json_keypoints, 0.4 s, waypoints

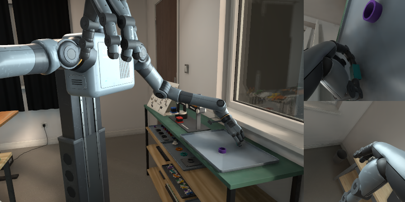R 455 -440 521, 0 0 -100, 98 -18 0, 96, tips 17 -13 122, 29 106 123, 6 107 125, -18 107 121. L 565 493 20, 42 28 -87, -55 84 1, 15, tips 17 -24 107, 26 -67 110, 6 -44 66, -13 -41 57. Base. Camera 696 -714 515, -48 85 -21, 87 49 -2
{"right": {"points": [455.1, -440.7, 640.9, 398.4, -430.0, 520.8, 512.5, -450.7, 521.1], "thumb": [16.9, -12.7, 121.9], "index": [29.1, 106.0, 123.5], "middle": [5.6, 107.0, 124.6], "ring": [-18.0, 106.8, 121.1]}, "left": {"points": [515.2, 459.6, 123.9, 555.4, 507.8, 20.2, 574.6, 478.6, 19.9], "thumb": [16.8, -24.3, 107.2], "index": [25.8, -67.3, 109.9], "middle": [5.6, -44.3, 65.5], "ring": [-13.4, -41.3, 57.5]}, "base": [0.0, 0.0, 0.000]}

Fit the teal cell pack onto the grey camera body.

{"right": {"points": [454.9, -441.2, 640.9, 398.6, -431.0, 520.6, 512.9, -450.6, 521.3], "thumb": [16.8, -12.7, 121.9], "index": [29.1, 105.9, 123.5]}, "left": {"points": [500.6, 449.5, 123.4, 545.0, 491.2, 19.6, 556.1, 474.3, 19.5], "thumb": [17.7, -30.2, 105.5], "index": [24.8, -57.3, 104.7], "middle": [5.6, -44.8, 64.5], "ring": [-13.3, -41.8, 57.0]}}
